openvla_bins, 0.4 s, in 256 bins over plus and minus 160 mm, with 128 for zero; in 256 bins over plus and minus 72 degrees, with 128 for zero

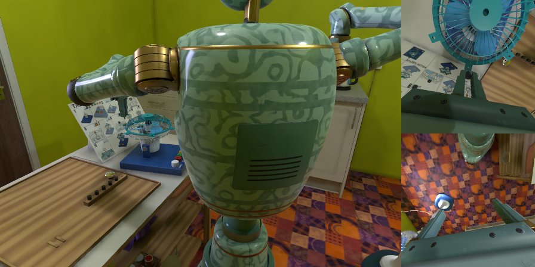R 483 -201 937, -1 92 39, -91 -17 37, 110. L -343 -90 1130, 0 92 39, -21 38 -90, 14. Base. Camera 573, 0 -92 -38

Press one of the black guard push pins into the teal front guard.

128 128 128 128 128 128 255 128 144 134 128 128 128 1 128 128 128
